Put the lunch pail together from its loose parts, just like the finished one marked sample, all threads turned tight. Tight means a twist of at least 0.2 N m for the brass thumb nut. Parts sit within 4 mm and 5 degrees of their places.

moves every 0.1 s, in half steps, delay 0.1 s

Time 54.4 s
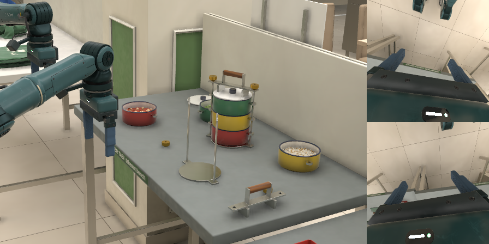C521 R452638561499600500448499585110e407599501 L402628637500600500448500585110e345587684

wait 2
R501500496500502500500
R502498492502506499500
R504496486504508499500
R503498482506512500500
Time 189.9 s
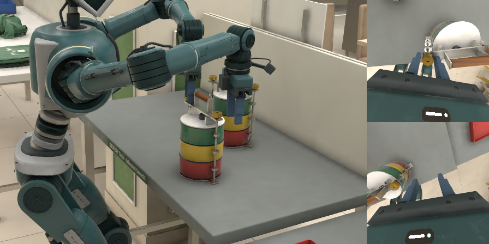C521 R535635603498600501525501403050e482586551 L507642664500600499526499403034e487580736

L500500500499390502500
L500500500499390502500
L500500500499390502500
L500498500500398500500
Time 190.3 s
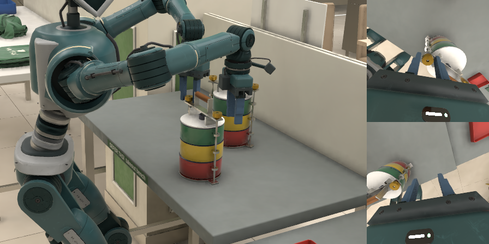C521 R536635603498600501525501403050e482586551 L507642664500600499588499452034e485575734

L500500500502436501500
L500500500500476500500
L500500500500496500500
L500500500500500500466
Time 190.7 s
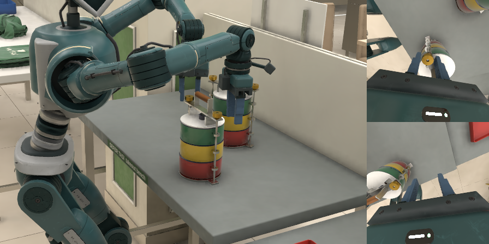C521 R536635603498600501525501403050e482586551 L507641663501600499599499489034e483571733

hold
hold
hold
hold
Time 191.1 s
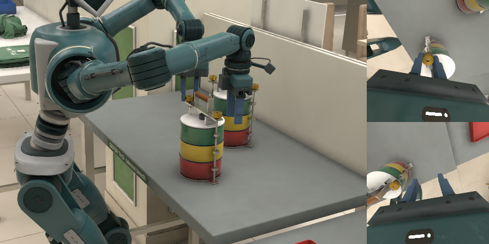C521 R535635603498600501525501403050e482586551 L507641663501600499599499489025e483571733

hold
L500500500500546500500
L500500500500590500500
L502500501500608500500e513524510
L502500501501610498500
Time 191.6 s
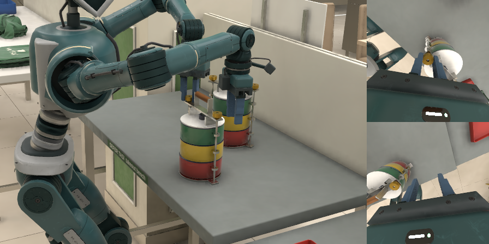C521 R536635603498600501525501403050e482586551 L507641663500600499586500449025e485574734

L502500501499610497500
L502500501499610497500
L502500501499610497500
L502500501499610497500
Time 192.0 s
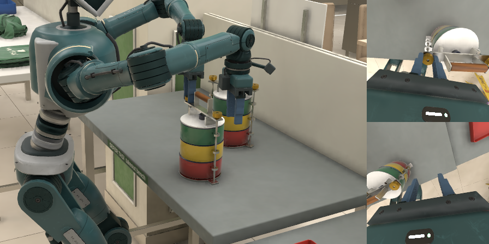C521 R535635603498600501525501403050e482586551 L507641664500600500523500403024e487579735

L503500499499610497500
L503500499499610497500
L503500499499610497500
L501500498498612499500
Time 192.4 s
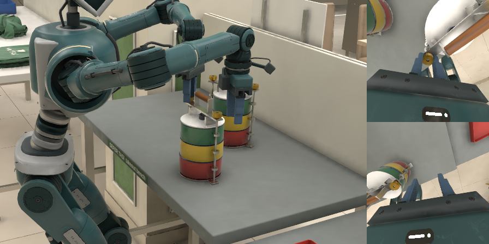C521 R535635603498600501525501403050e482586551 L507642664500600500446500416024e489585736

L501500498498612499500
L501500498498610499500
L501500498498610499500
L501500498498610499500e503514503
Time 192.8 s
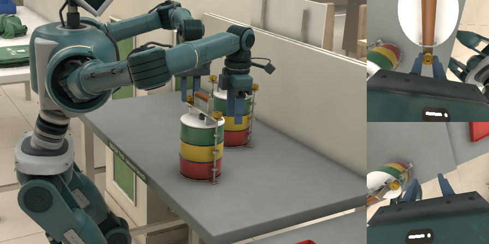C521 R535635603498600501525501403050e482586551 L507642664500600500402500481024e491590736

L501500498498610499500
L501500498498610499500
L501500498498612499500
L501500498498612499500
